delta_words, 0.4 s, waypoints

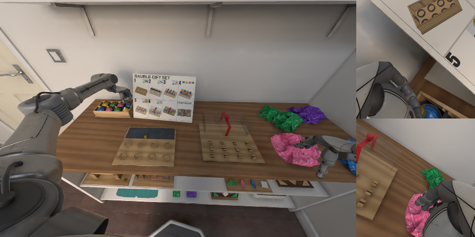R 491 415 230, 0 100 0, 24 0 97, 104, tips 9 -10 133, 25 112 135, 6 113 135, -11 113 131. L -379 504 744, 1 100 0, -52 1 -86, 0, tips 19 -44 121, 20 -58 122, 7 -47 72, -11 -45 63. Base. Head 14 42. Camera 1373, 0 67 74, 100 0 0

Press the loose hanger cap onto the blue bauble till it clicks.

R right 0t500500500i500500500m500500500r500500500 L left 1 up 2 near 1t499505500i498495500m500500500r500500500 B500500500
